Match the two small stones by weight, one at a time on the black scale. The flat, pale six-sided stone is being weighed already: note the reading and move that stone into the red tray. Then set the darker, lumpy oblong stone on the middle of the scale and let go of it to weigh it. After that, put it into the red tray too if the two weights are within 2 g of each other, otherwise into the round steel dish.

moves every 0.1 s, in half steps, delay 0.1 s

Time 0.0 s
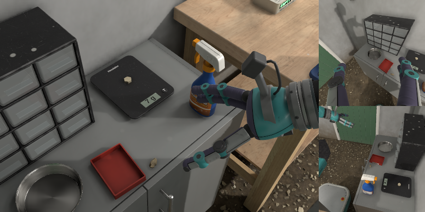C551 R513594319414550513518505598106t500437622i510562623m490562623e626558301

hold
R500504500
R500518500e500518500
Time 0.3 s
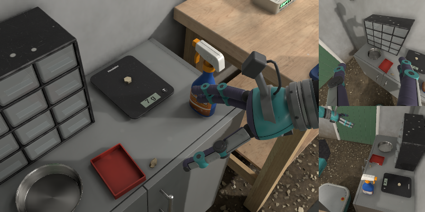C551 R513594319414550513518505598106t500437622i510562623m490562623e626558301

R500534500e500536500
R500548500e500546500
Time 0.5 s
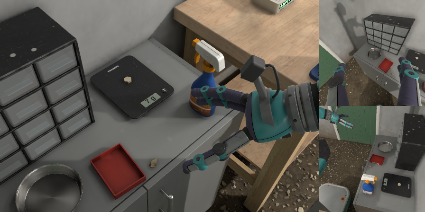C551 R513597319414550513518505598106t500437622i510562623m490562623e626559301

R500552500e498544501
R500550500e498542501
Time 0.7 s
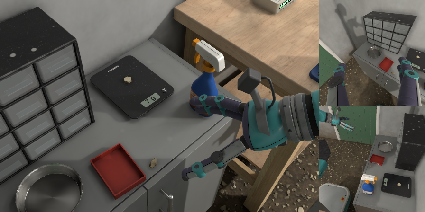C551 R513602319414549513518505598106t500437622i510562623m490562623e626563301

R500544500e500542500
R500542500e500542500
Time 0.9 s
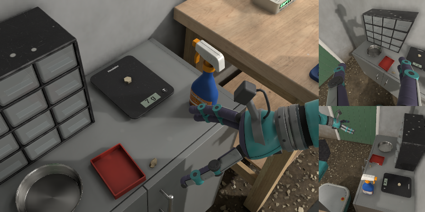C551 R513607319414550513518505598106t500437622i510562623m490562623e625568301

R500540500e500542500
R500530500e502542499
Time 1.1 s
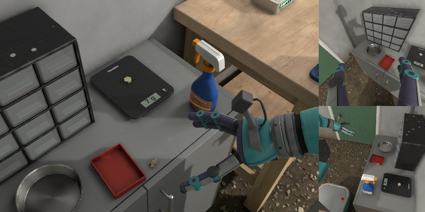C551 R513611319414550513518505598106t500437622i510562623m490562623e625572301

Re502528499
hold
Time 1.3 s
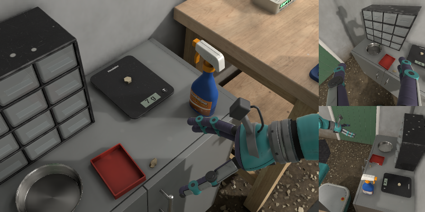C551 R513614319414550513518505598106t500437622i510562623m490562623e626576301

hold
hold
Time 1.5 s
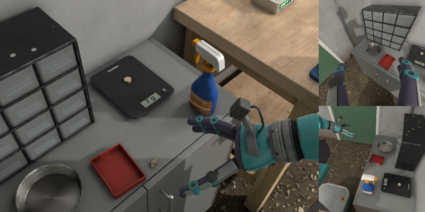C551 R513614319414549513518505598106t500437622i510562623m490562623e626578301

hold
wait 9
R494508513499504498500t500505500i500495500m500495500
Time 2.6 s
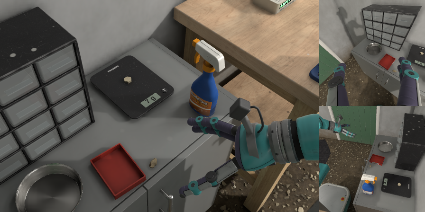C551 R513614319414550513518505598106t500437622i510562623m490562623e626578301

R490518528498508494500t500512500i500488500m500488500
R483530547499512491500t500511500i500489500m500489500
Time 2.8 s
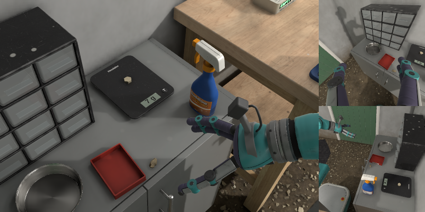C551 R512615321415550515520505598105t500440623i510559624m490559624e625578301

R480538564498516489500t500510499i500490499m500490499
R474548580497520488500t500507499i500490498m500490498
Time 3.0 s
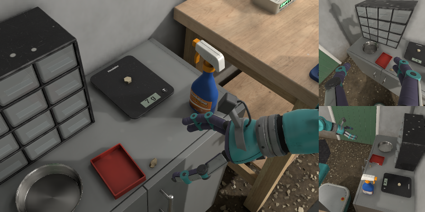C551 R510618326417553518524505597089t500448623i510551624m490551624e621577301

R470552592496522486500t500506500i500489495m500489495
R468556597496522486500t500505500i500487490m500487490
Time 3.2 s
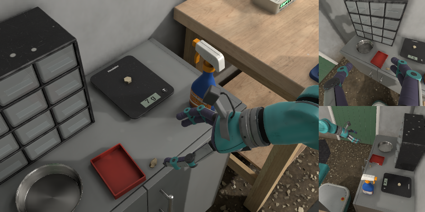C551 R507624334422558523532505595078t500452622i510544622m490544622e615576302

R470556599496520486500t500506497i500487488m500487488
R471556598497520488500t500508494i500489491m500489491
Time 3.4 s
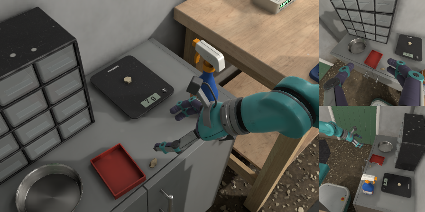C551 R504629344426562527539505592066t500455622i510535617m490535617e607576305

R470556599496520491500t500509491i500490495m500490495
R470556599497518492500t500512489i500498498m500498498
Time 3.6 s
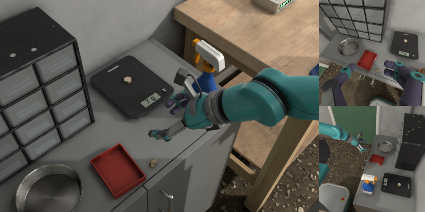C551 R501635354431566531545505589053t500461618i510528611m490528611e598577309

R470556599497518492500t500509491i500496499m500496499
R471554598493520490500t500507495
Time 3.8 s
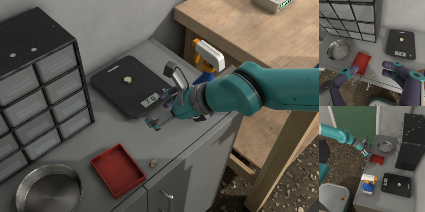C551 R497641364435568534550505586043t500468612i510526610m490526610e590579314

R470554599490526488500t500505498
R468554597492530484500t500498503
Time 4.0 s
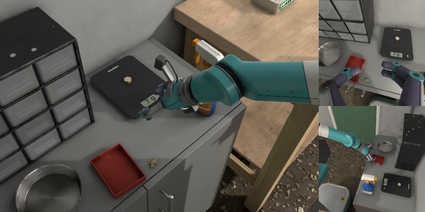C551 R494647375441572537557505582038t500472608i510524609m490524609e583583320

R468554597496532483500t500503500
R468554597507532486500
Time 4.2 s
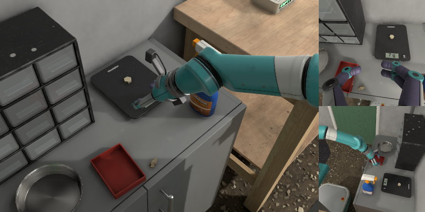C551 R491653385450576540566504575037t500472610i510524609m490524609e575589326

R468554597517530489500
R467554596526524492500
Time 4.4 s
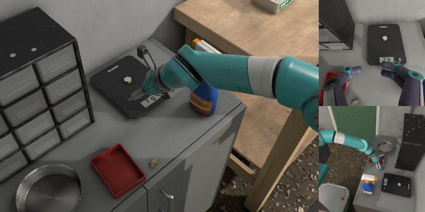C551 R488658395458578547574498568034t500475609i510523609m490523609e567597332

R467556596533518495500
R470554592536508500500
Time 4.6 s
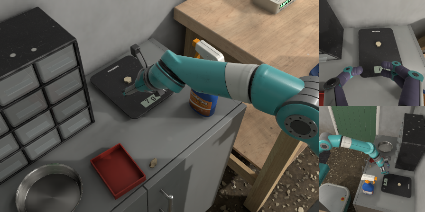C551 R485664405464574557578490561034t500475608i510523609m490523609e560606336

R470552589537500505500
R474546577532494505500
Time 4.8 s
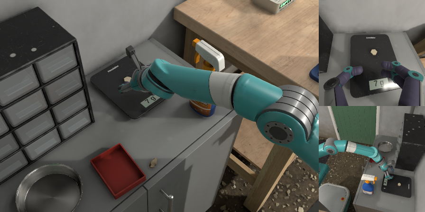C551 R482670414466566566580483558034t500476608i510523609m490523609e556615340

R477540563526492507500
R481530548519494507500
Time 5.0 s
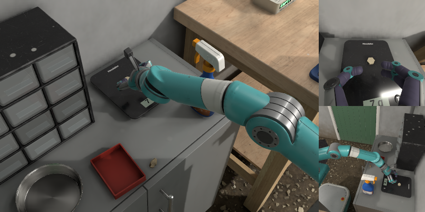C551 R479674422463559572579479558034t500476608i510523609m490523609e553624344

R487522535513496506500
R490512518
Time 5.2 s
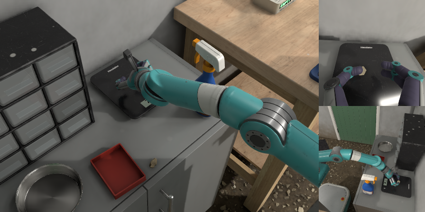C551 R478677427461554574578477558034t500476608i510523609m490523609e552631346

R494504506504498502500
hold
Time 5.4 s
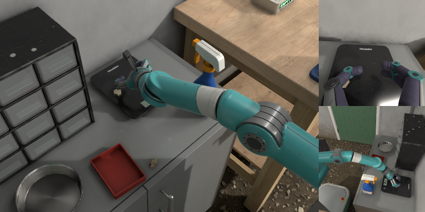C551 R477678428460552575578477558034t500476608i510523609m490523609e552635347

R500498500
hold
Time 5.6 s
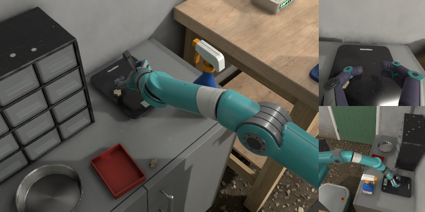C551 R477678428459552575578477558034t500476608i510523609m490523609e552635347

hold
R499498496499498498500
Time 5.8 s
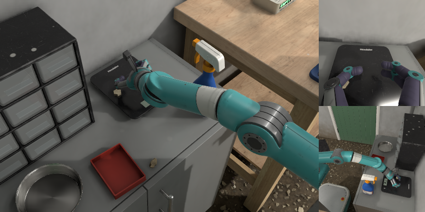C551 R477678428459552575578477558034t500476608i510523609m490523609e552635347

R500496493497496495500
R498494489494494492500
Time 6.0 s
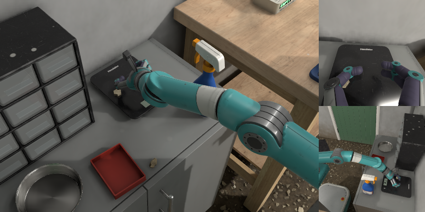C551 R477678428459552575577476559034t500476608i510523609m490523609e552634347

R494496487494490492500
R493498486493484490500
